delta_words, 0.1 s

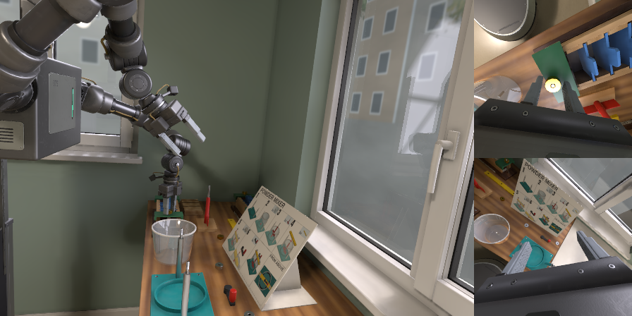R -127 118 868, 65 70 28, 74 -50 -46, 90. L -247 467 1287, 1 100 0, 40 0 92, 39. Base. Camera 580, 2 16 99, 100 -10 0

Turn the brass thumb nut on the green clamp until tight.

R right 0 L right 0 ccw 3 B500500500
